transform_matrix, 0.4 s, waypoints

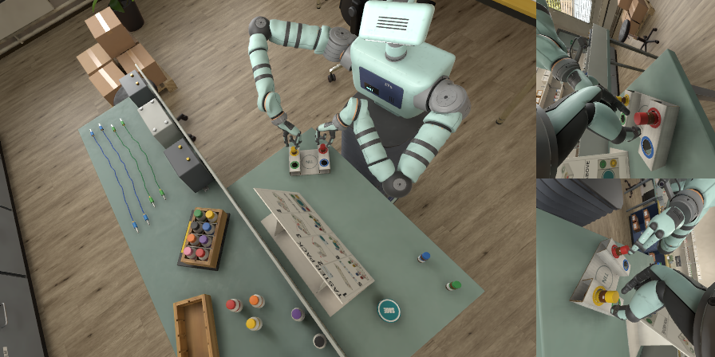R 470 -138 90, 38 16 -91, -39 92 -1, 15, tips 12 20 104, 13 59 105, 5 38 53. L 383 -48 91, 40 15 -90, -41 91 -3, 16, tips 13 -20 104, 13 -59 105, 6 -38 53. Base. Camera 844 406 1092, -18 -45 -88, -72 67 -19
right matrix: -0.839 -0.389 0.381 0.470 -0.356 0.921 0.155 -0.138 -0.412 -0.006 -0.911 0.090; gripper: 0.015; thumb: 0.012 0.020 0.104; index: 0.013 0.059 0.105; middle: 0.005 0.038 0.053
left matrix: -0.819 -0.411 0.400 0.383 -0.383 0.911 0.152 -0.048 -0.427 -0.028 -0.904 0.091; gripper: 0.016; thumb: 0.013 -0.020 0.104; index: 0.013 -0.059 0.105; middle: 0.006 -0.038 0.053
base: 0.000 0.000 0.000

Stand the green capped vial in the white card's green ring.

right matrix: -0.909 -0.023 0.416 0.466 -0.022 1.000 0.006 -0.210 -0.416 -0.004 -0.909 0.145; gripper: 0.025; thumb: 0.012 0.013 0.104; index: 0.013 0.065 0.105; middle: 0.005 0.037 0.061
left matrix: -0.797 -0.460 0.391 0.389 -0.427 0.887 0.174 -0.005 -0.427 -0.028 -0.904 0.177; gripper: 0.025; thumb: 0.013 -0.014 0.104; index: 0.013 -0.065 0.105; middle: 0.006 -0.036 0.061
